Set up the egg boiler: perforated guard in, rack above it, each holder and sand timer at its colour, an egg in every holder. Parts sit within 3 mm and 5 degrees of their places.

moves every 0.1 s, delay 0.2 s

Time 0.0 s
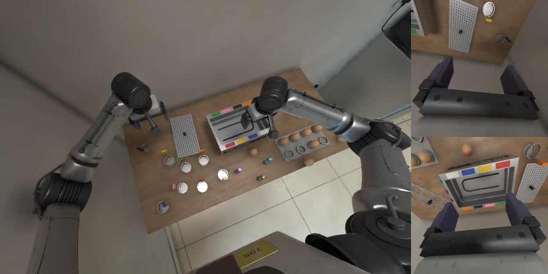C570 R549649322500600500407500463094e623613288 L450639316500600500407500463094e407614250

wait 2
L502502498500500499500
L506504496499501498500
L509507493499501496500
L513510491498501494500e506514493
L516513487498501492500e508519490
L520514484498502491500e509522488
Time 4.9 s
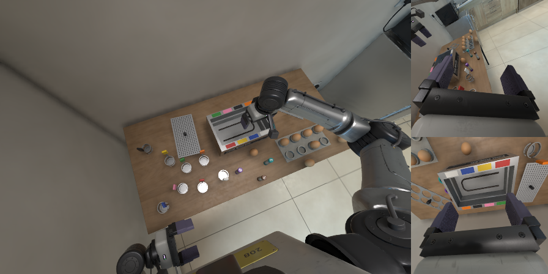C570 R548649324500600500407500462094e622612292 L492648222594518530516554417094e474638132

B561500512
B564499513
B562498513
B558498512
B549498510
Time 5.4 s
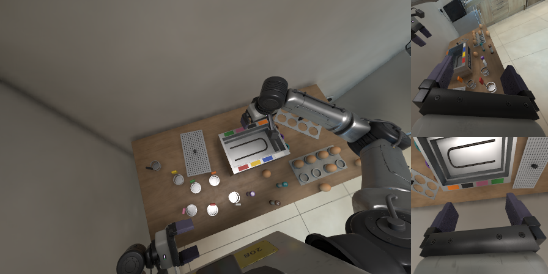C570 R543646333500600500407500463094e617609300 L487645231594518530516554418094e469635140

B538498508
B524498505
hold
hold
hold
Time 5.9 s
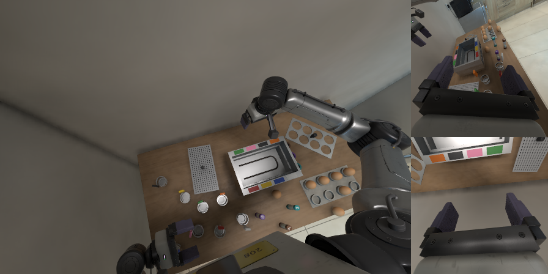C571 R552649320500600500408500462094e626613287 L496649217594518530516555418094e480638126

hold
hold
hold
hold
R497494498500500500460
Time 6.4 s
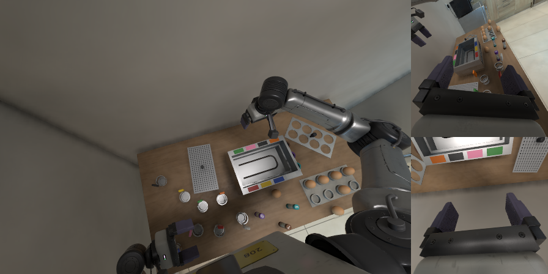C570 R549651321500600500407500464094e622614287 L491650220594518528514554417094e472640129

R493489496500500500460
R486496491500500500460
R479509487500501500500
R472523482500502500460
R469531480500503500461
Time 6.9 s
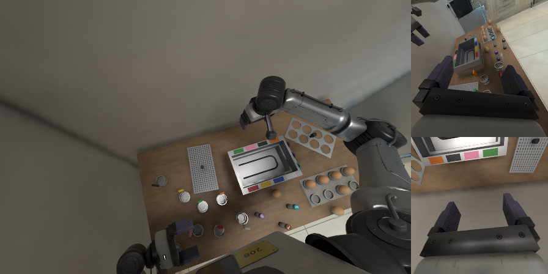C570 R543650318500600500407500464075e619617288 L491650220594518528514554417094e472640129

R468537479500504500500
R468538479500504500500
R468540479500504500500
R468540480500504500500
R469541481500504500500
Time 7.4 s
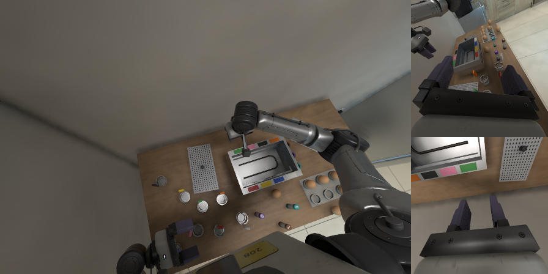C570 R527668307500600500404500471036e605631285 L491650220594518528514554417094e472640129

R470540481500504501500
R470540481500504501500
R470541480500504500500
R469541480500504500500
R469540481500503500500
